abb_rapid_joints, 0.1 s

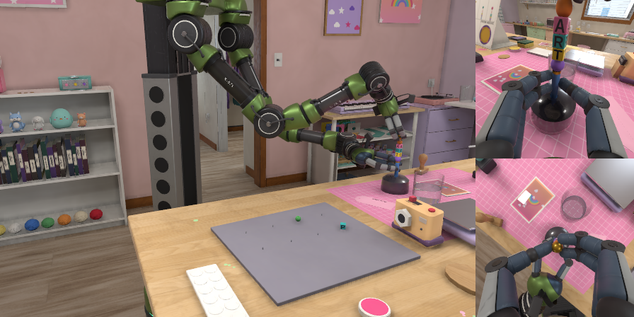R joints -9 38 83 33 -87 102, 752 -72 177, 43 -4 -90, -9 -100 1, 7, tips 0 -12 128, 12 12 130, -12 13 130. L joints -15 21 65 86 -50 5, 741 -71 81, 90 -42 -14, -43 -90 0, 7, tips 0 14 145, 12 -11 146, -12 -10 146. Torso joints 551. Base. Camera 635 -1369 467, -31 91 -28, 95 32 -2
T_ROB_R: MoveAbsJ [-8.9,37.5,83.1,32.7,-86.7,102.4], vmax, fine, tool0;
T_ROB_R: g_MoveTo 7.4;
T_ROB_R: Set_thumb [0.0,-11.9,128.3];
T_ROB_R: Set_index [11.5,12.2,130.0];
T_ROB_R: Set_middle [-11.5,13.0,130.1];
T_ROB_L: MoveAbsJ [-15.3,20.7,65.2,85.6,-50.0,4.7], vmax, fine, tool0;
T_ROB_L: g_MoveTo 7.0;
T_ROB_L: Set_thumb [0.0,13.6,145.3];
T_ROB_L: Set_index [11.5,-10.8,146.3];
T_ROB_L: Set_middle [-11.5,-10.1,146.1];
Set_torso [551.0];
Set_base [0.0,0.0,0.0];

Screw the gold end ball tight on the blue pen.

T_ROB_R: MoveAbsJ [-15.0,36.4,84.7,9.2,-75.3,130.8], vmax, fine, tool0;
T_ROB_R: g_MoveTo 3.3;
T_ROB_R: Set_thumb [0.0,-9.8,126.9];
T_ROB_R: Set_index [11.5,10.6,129.1];
T_ROB_R: Set_middle [-11.5,11.0,129.2];
T_ROB_L: MoveAbsJ [-15.4,20.7,65.1,85.7,-50.0,4.7], vmax, fine, tool0;
T_ROB_L: g_MoveTo 0.0;
T_ROB_L: Set_thumb [0.0,4.1,141.8];
T_ROB_L: Set_index [11.5,-4.1,143.8];
T_ROB_L: Set_middle [-11.5,1.4,141.2];
Set_base [0.1,0.1,0.0];
